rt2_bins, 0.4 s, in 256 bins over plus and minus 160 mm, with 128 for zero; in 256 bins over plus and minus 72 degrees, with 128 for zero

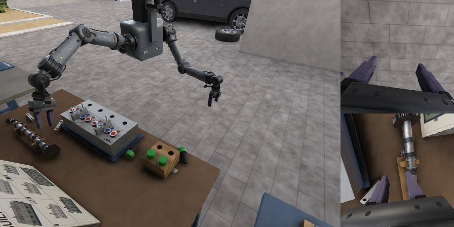R 321 -920 947, 24 -31 -92, 16 -92 35, 40. L 616 183 667, 0 0 -100, 0 100 0, 94. Base. Camera 1196 -1005 1526, -53 59 -61, 74 67 1

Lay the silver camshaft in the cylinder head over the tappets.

0 94 97 128 120 122 129 145 128 128 128 128 128 128 0 128 128 128
